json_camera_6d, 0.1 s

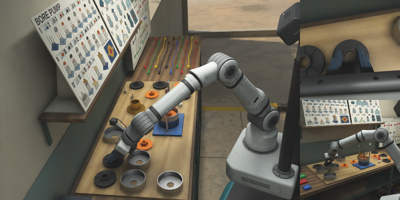R -149 224 1276, -55 62 55, 24 -52 82, 32. Base. Camera 871, -9 -85 -51
{"arm": {"position": [-0.149, 0.224, 1.276], "rotation": [-0.797, -0.588, -0.136, 0.242, -0.517, 0.821], "gripper": 0.032}, "base": [0.000, 0.000, 0.000]}

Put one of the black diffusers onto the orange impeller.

{"arm": {"position": [-0.150, 0.216, 1.271], "rotation": [-0.797, -0.588, -0.136, 0.242, -0.517, 0.821], "gripper": 0.000}, "base": [0.000, 0.000, 0.000]}
